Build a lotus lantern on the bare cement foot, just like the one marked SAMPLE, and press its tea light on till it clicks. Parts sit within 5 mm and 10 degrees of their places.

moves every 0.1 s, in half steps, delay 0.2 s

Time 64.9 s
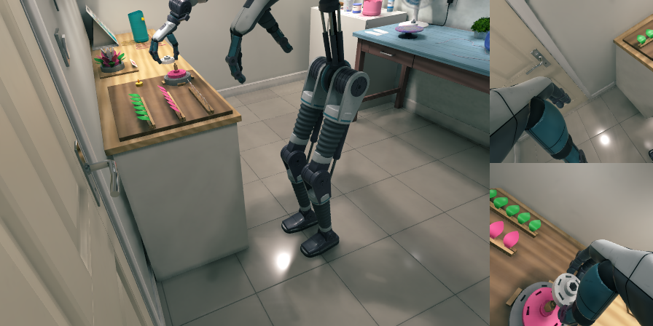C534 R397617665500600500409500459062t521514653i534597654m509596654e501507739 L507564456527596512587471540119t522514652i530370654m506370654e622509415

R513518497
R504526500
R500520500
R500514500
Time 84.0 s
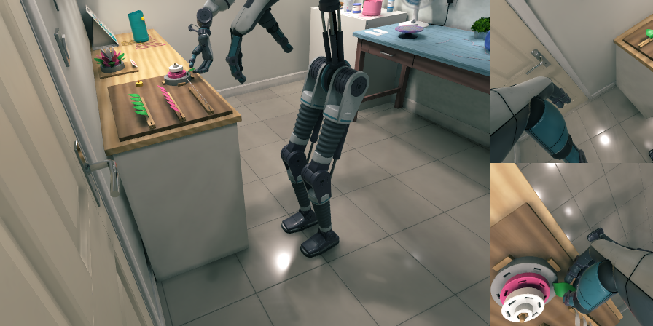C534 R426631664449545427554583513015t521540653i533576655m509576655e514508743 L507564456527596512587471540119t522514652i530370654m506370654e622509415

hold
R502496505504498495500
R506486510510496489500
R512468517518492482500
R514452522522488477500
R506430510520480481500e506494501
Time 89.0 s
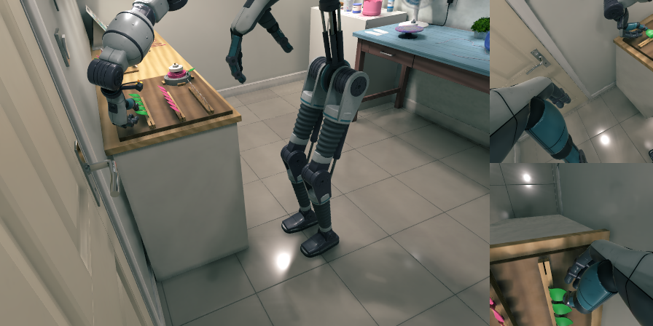C534 R384632542511541590460585466016t521540653i533576655m509576655e427536594 L507564456527596512587471540119t522514652i530370654m506370654e622509415

R503514521523508494500
R503510517517506497500
R502506510510504498500
R502502505505502498500
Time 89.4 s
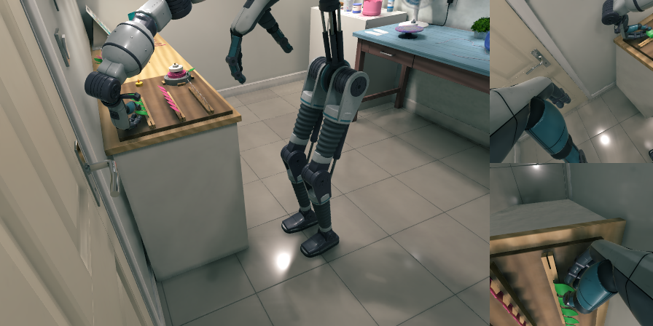C534 R384634546518526595463591482016t521540653i533576655m509576655e432542585 L506564455527596512587471540119t522514652i530370654m506370654e622509415

hold
hold
Rt500503500i500498500m500498500
Rt500506500i500495500m500494500
Rt500506500i500495500
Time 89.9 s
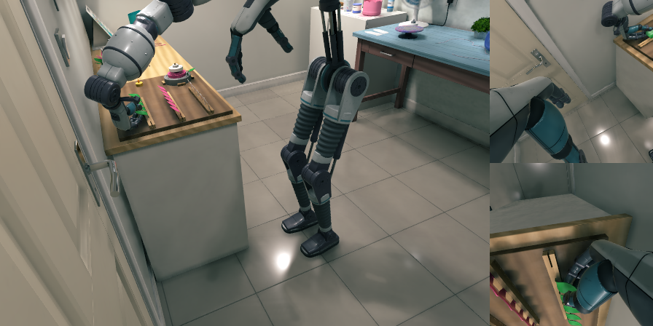C534 R385634547519524595463592485015t521541653i533576655m509576655e433543584 L507564455527596512587471540119t522514652i530370654m506370654e622509415

Rt500506500i500494500m500494500
Rt500505500i500494500m500494500
Rt500505500i500494500m500494500
Rt500503499i500498499m499499499
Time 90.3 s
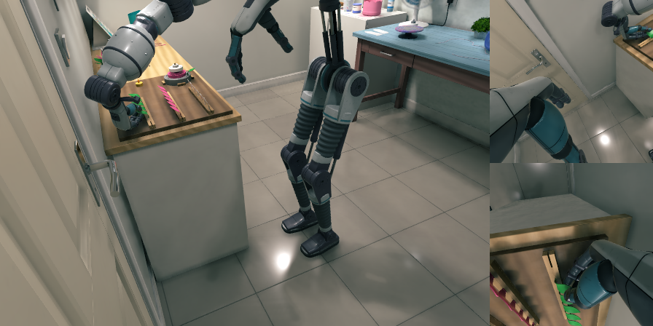C534 R385634547519524595463592484001t521547654i533569655m509568655e433543584 L507564456527596512587471540119t522514652i530370654m506370654e622509415

Rt501507497i499497498m499499498
hold
Rt501508498i499495499m500496499
hold
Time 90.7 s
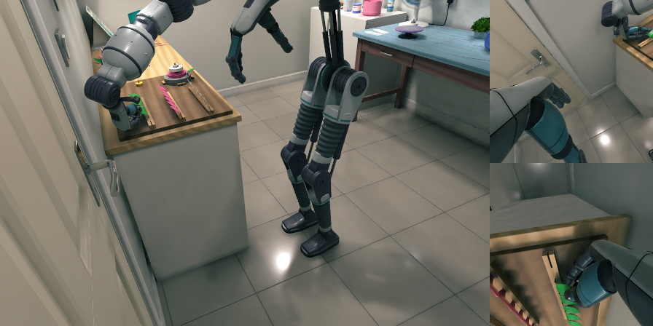C534 R385634547519524595463592484000t521549653i533569655m509567654e432543584 L507564455527596512587471540119t522514652i530370654m506370654e622509415

hold
hold
R500498500
R499492502
R499484502
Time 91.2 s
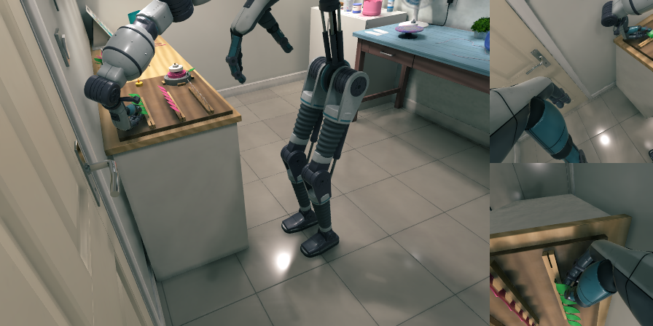C534 R385634547519524595463592484000t521549654i534568656m509566655e432543584 L507564455527596512587471540119t522514652i530370654m506370654e622509415

R500476500
R502462501
R505446503e482458522
R520434510500500500500e473446540
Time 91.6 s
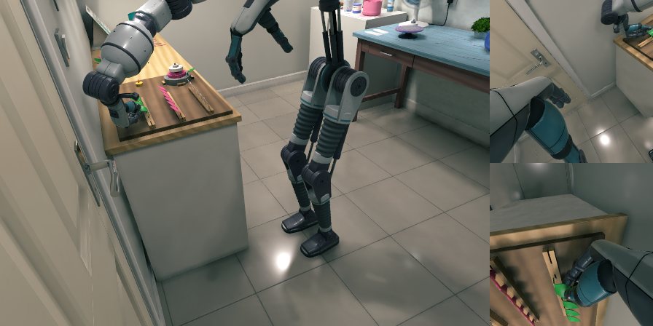C534 R385629547518524595463592484000t522549654i534568655m509567655e431539586 L507564455527596512587471540119t522514652i530370654m506370654e622509416

R537434516e472446553
R544448519
R537462516
R522482509
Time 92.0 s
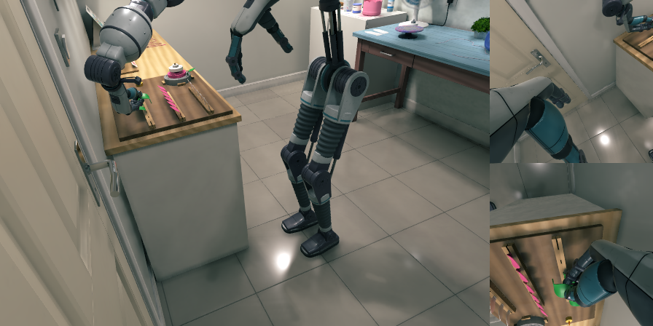C534 R391617550518524595463591484000t521549654i534568655m509567655e425529596 L507564456527596512587471540119t522514652i530370654m506370654e622509416

hold
hold
hold
R501492516500510500500
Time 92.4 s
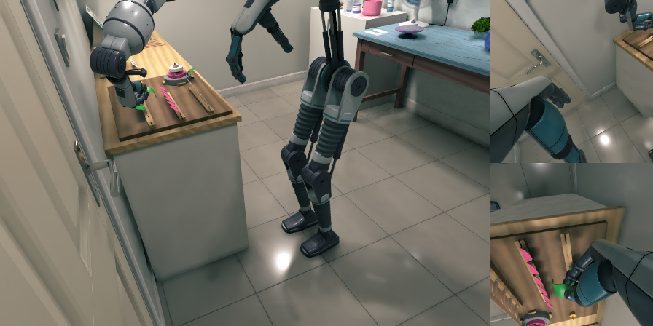C534 R394614551518524595463592484000t521549654i534568655m509567655e424527599 L507564455527596512587471540119t522514652i530370654m506370654e622509416

R503482539497520501500e490486544
R502474572495536502500e481462575
R506472597492552503500e481460607
R508480615490562502500e487476636
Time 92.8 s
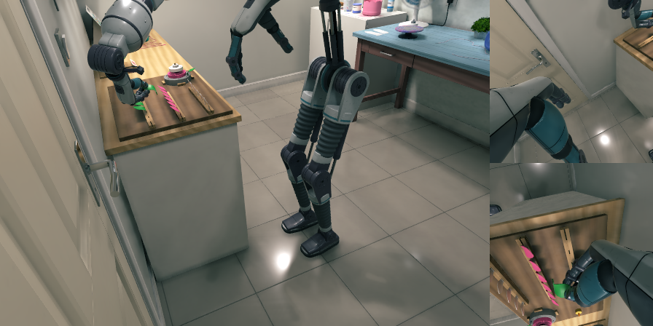C534 R395611558530526592460591488000t521549654i534568655m509567655e422524607 L507564455527596512587471540119t522514652i530370654m506370654e622509416

R509488622489566504500e496490654
R511494628491568505500e506494661
R513498629491568505500e517496664
R513496629493566505500e530494666
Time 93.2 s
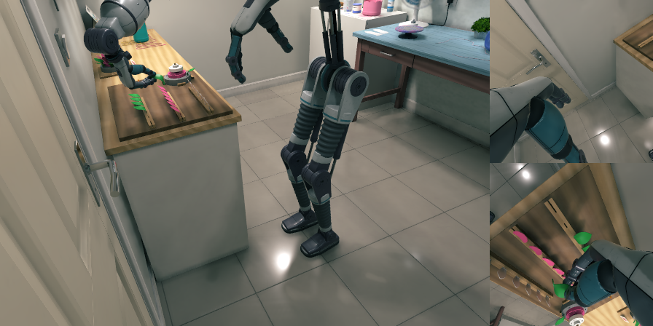C534 R398609581566533568455589501000t521549654i534568655m509567655e421520637 L506564456527596512587471540119t522514652i530370654m506370654e622509416

R513498629494566508500e542494663
R515498628494568508500e554494662
R517498629496568509500t500507498i499495498m500497499e567490658
R521500630496566507500e579490652
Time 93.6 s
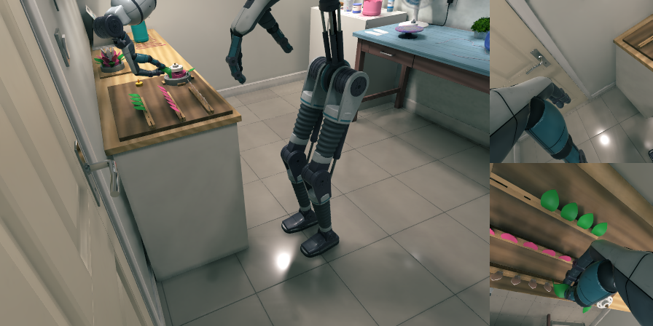C534 R402608606587540528454587518000t521549654i534568655m509567655e429518671 L506564455527596512587471540119t522514652i530370654m506370654e622509416

R520498628497566510500e590492644
R522498629500566509500e599496638
R522498627500566509500
R524500628502564510500
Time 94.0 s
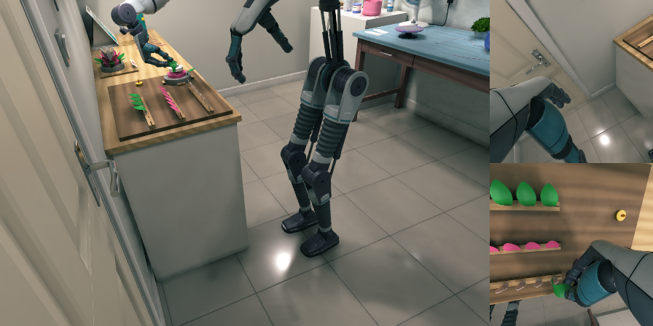C534 R406608631587546485462584537000t521549654i533567655m509567655e448517702 L506564456527596512587471540119t522514652i530370654m506370654e622509416

R525496626502564510500
R528498625505564509500
R529500623505564507500
R528502621505564507500
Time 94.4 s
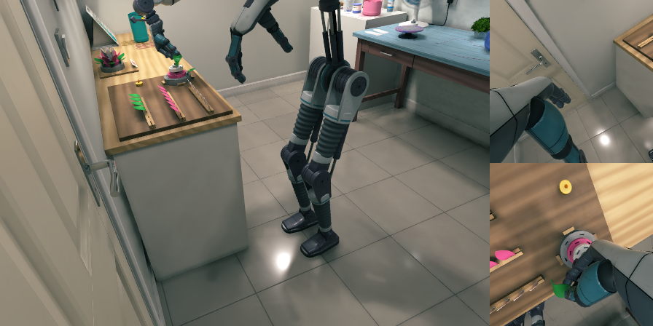C534 R411609655568553449477581553000t521549654i533567655m509567655e472514725 L507564456527596512587471540119t522514652i530370654m506370654e622509416

R528510616505562507500
R523532598506554505500
R518550576505542503500
R511556546504524502500
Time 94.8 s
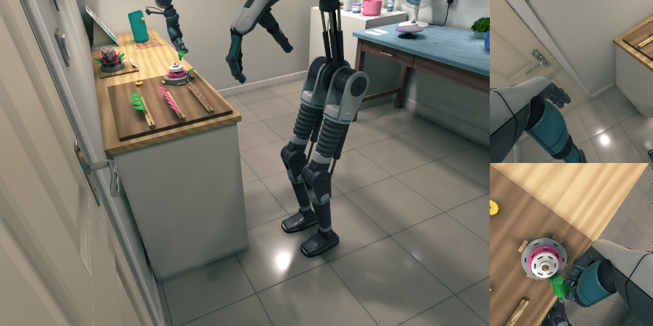C534 R415611678537558427499579562000t521549654i533567655m509567655e495511737 L507564456527596512587471540119t522514652i530370654m506370654e622509416

R501546521504512502500
R500526504
R500508500
hold
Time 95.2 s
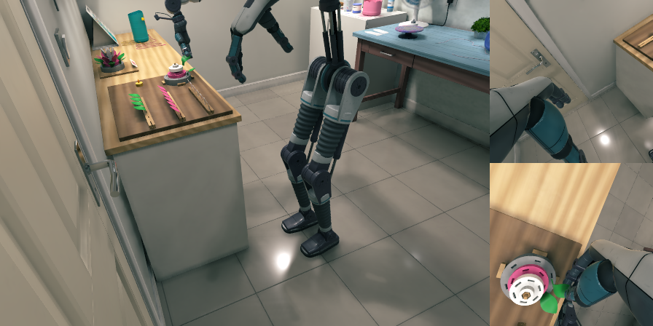C534 R416621684528559425506577563000t521549654i533567655m509567655e496510737 L506564455527596512587471540119t522514652i530370654m506370654e622509415

hold
R501510498502498496500
R499520497504498495500
R496524498504500495500
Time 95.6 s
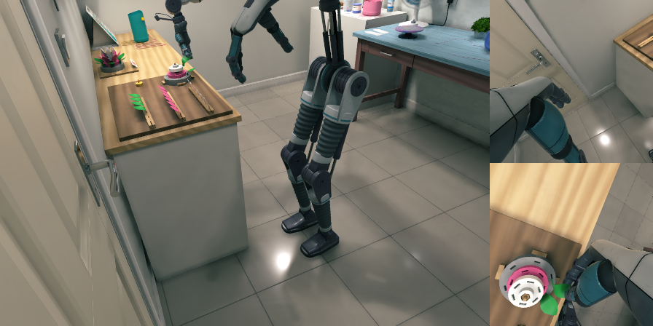C534 R416621684529560425506577564000t521549654i533567655m509567655e496510737 L507564456527596512587471540119t522514652i530370654m506370654e622509415

R497520501
R500516500
R503510499
R503508499
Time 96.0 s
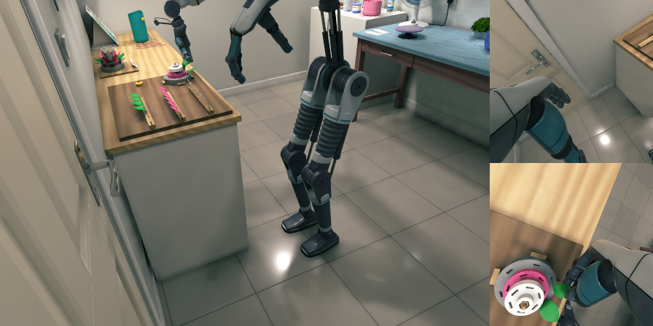C534 R416626684530560426508576565000t521549654i533567655m509567655e493511736 L506564455527596512587471540119t522514652i530370654m506370654e622509415

R504506497
R504506497
R501506498498500499500
R496508503493500492500
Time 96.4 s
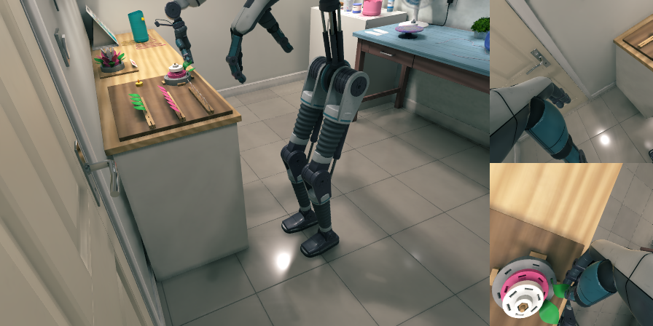C534 R417627684530561426508576565000t521549654i533567655m509567655e492512736 L507564456527596512587471540119t522514652i530370654m506370654e622509415

R493510505489500486500
R488514507486500482500
R488516507486500482500
R490514506491498487500
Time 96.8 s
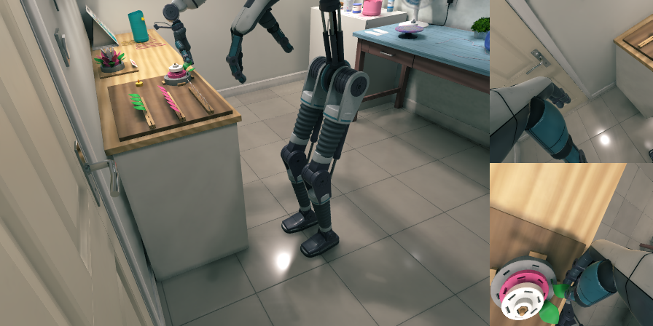C534 R416629684535553422514579560000t521549654i533567655m509567655e487513733 L507564456527596512587471540119t522514652i530370654m506370654e622509416

R494512504495498493500
R497506501497500496500t502507498m499496498
hold
R500500500
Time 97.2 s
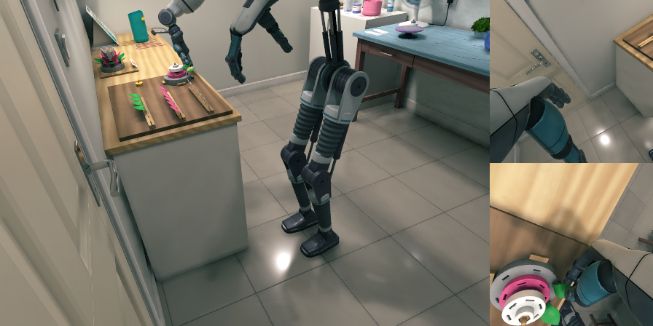C534 R414631685539546420519581556000t521549654i534567655m509567655e481516730 L506564455527596512587471540119t522514652i530370654m506370654e622509415

hold
Rt501505499i499497499m500497499
Rt500502500i500499500m500499500
Rt500499500i500501500m500501500
hold
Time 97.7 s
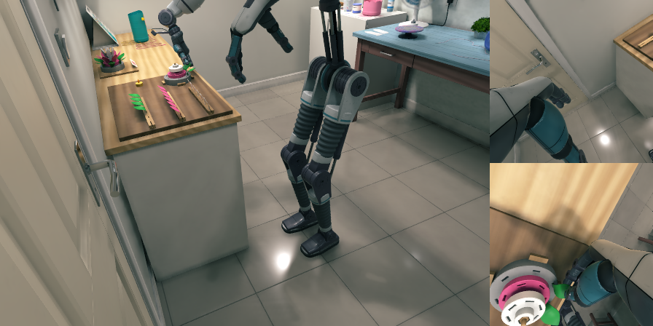C534 R414631685539546420520581556000t521548654i533567655m509567655e481516730 L507564456527596512587471540119t522514652i530370654m506370654e622509415

Ri500501500m500501500
Rt500499500i500501500m500501500
Rt500497500i500503500m500503500
Rt500494499i500506499m500506499
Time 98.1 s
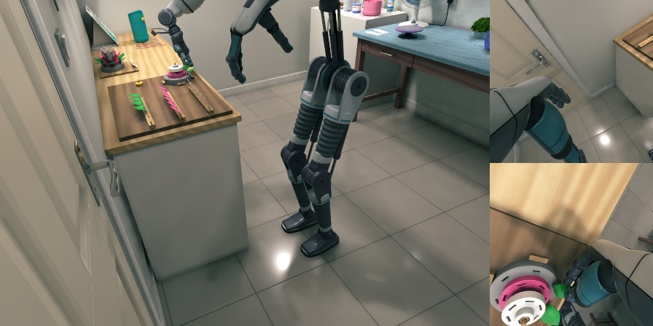C534 R414631685538546420520581556001t521547654i534569655m509568656e481516730 L507564456527596512587471540119t522514652i530370654m506370654e622509415

Rt500493499i500507499m500507499
Ri500505500
hold
hold
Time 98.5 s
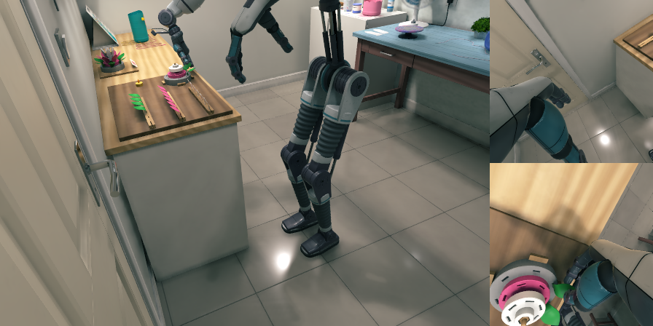C534 R414631685538546420520581556014t521541653i534575654m509575654e481516730 L507564456527596512587471540119t522514652i530370654m506370654e622509415

Ri500499500
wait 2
R498496504505498503500
R495488511513494504500
R489472519524490505500
